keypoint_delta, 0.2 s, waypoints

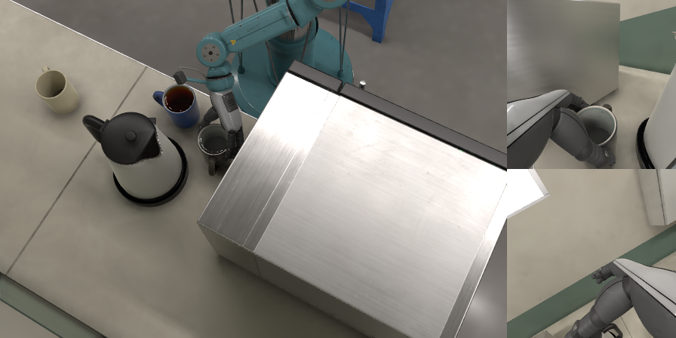R -389 727 672, 49 39 -78, -87 11 -49, 96, tips 15 -12 123, 21 106 124, 4 106 125. L -164 1238 500, -39 85 -37, -69 0 72, 70, tips 17 -2 125, 21 -86 125, 4 -88 125. Camera 1312, -6 94 33, 100 6 0

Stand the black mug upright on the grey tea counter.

R500500500 L502505500512500489492500511t499476500i499519499m501508500
